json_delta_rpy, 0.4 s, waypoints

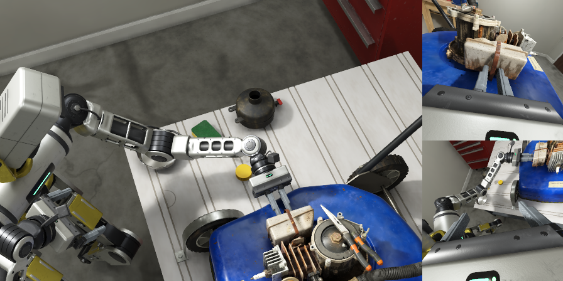R 327 -69 550, 11 76 -64, 92 -32 -23, 110. L 688 260 250, 74 -65 -20, -66 -75 0, 20. Camera 966 -480 1823, -30 46 -83, 89 45 -7

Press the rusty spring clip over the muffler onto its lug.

{"left": {"position": {"x": -8.8, "y": 10.1, "z": -0.2}}}
